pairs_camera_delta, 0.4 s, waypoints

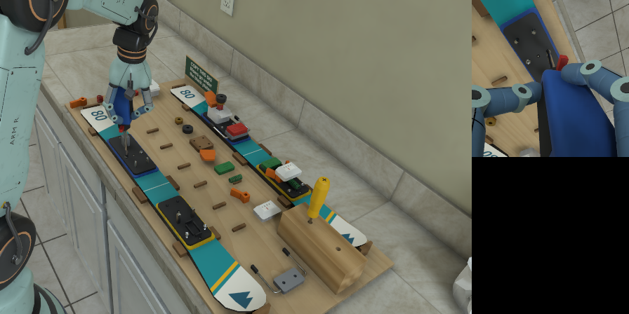R -254 -103 1007, -21 74 64, -91 -38 13, 30, tips 0 -15 141, 29 3 144, -20 15 144. Base. Camera 750, 13 -77 -62

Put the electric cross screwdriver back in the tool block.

position x=+1 y=-4 z=-5 rotation rx=-0.9 ry=+4.9 rz=+3.9 grip=-16 thumb thumb_x=+0 thumb_y=+24 thumb_z=-16 index index_x=-53 index_y=-14 index_z=-42 middle middle_x=+42 middle_y=-26 middle_z=-41 | base forward=+0 left=+0 turn_left=+0.0
